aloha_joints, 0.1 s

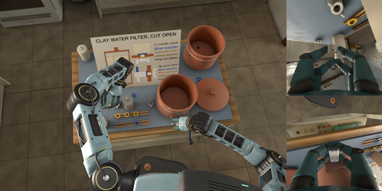R joints 35 26 -69 112 -139 80 150, 359 15 886, 11 29 -95, -24 93 26, 0, tips 19 -5 130, 19 8 130, -19 18 131, -19 -18 131. L joints 85 39 -126 66 104 -106 80, 371 387 928, -73 32 -60, -49 -86 15, 16, tips 18 14 130, 19 -18 131, -19 -4 130, -19 7 130. Torso joints 789. Base. Camera 122 144 1941, 31 7 -95, 20 -98 0
[1.478, 0.683, -2.194, 1.159, 1.813, -1.848, 1.392, 0.14, 0.018, 0.014, 0.130, 0.019, -0.018, 0.131, -0.019, -0.004, 0.130, -0.019, 0.007, 0.130, 0.606, 0.462, -1.212, 1.962, -2.426, 1.403, 2.611, 0.00, 0.019, -0.005, 0.130, 0.019, 0.008, 0.130, -0.019, 0.018, 0.131, -0.019, -0.018, 0.131, 0.789, 0.000, 0.000, 0.000]

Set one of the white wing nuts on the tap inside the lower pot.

[1.623, 0.774, -2.090, 1.352, 1.875, -1.935, 1.117, 0.01, 0.018, -0.001, 0.124, 0.019, 0.007, 0.119, -0.019, 0.017, 0.117, -0.019, -0.015, 0.118, 0.605, 0.462, -1.212, 1.962, -2.427, 1.402, 2.611, 0.00, 0.019, -0.004, 0.129, 0.019, 0.004, 0.129, -0.019, 0.012, 0.130, -0.019, -0.013, 0.130, 0.790, 0.000, 0.000, 0.000]
